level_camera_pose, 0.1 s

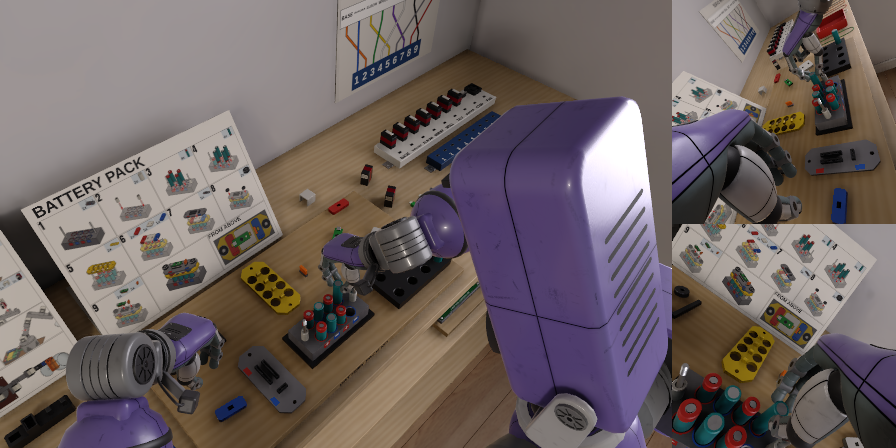R 27 776 569, -3 100 2, -70 -3 71, 11, tips 15 35 124, 23 61 125, 6 60 125, -10 43 56. L -177 705 357, 0 100 0, -30 0 -95, 19, tips 15 -30 124, 24 -63 125, 6 -64 125, -10 -40 66. Base. Camera 889, 2 73 68, 100 -3 0
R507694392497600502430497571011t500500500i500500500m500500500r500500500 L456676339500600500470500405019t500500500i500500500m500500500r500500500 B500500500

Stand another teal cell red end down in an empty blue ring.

R507696392497600502430497571000t501509497i499495499m500497499
